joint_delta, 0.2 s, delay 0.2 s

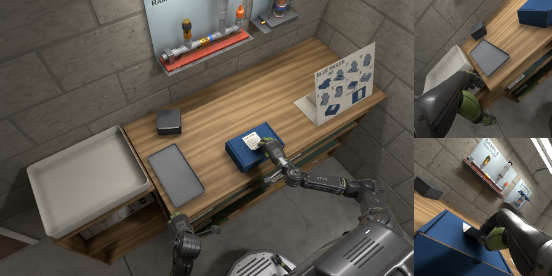R joints 21 46 -45 112 -29 -55 80, 559 -251 885, 68 -9 -73, 72 -10 68, 0, tips 15 42 123, 21 52 125, 4 54 125, -12 52 121, -28 51 109. L joints 26 51 -24 131 44 -91 37, 415 234 914, -6 1 -100, -98 17 6, 83, tips 15 2 125, 21 -96 125, 4 -95 125, -12 -96 121, -28 -97 106. Torso joints 408. Base. Camera 178 298 1990, 43 -28 -86, -54 -84 0

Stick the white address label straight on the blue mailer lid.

R497498500497496502502500t501509497i500492497m500497499r500499499l500500500 L500500500500500500500499t500500500i500501500m500500500r500501500l500500500 B500500500
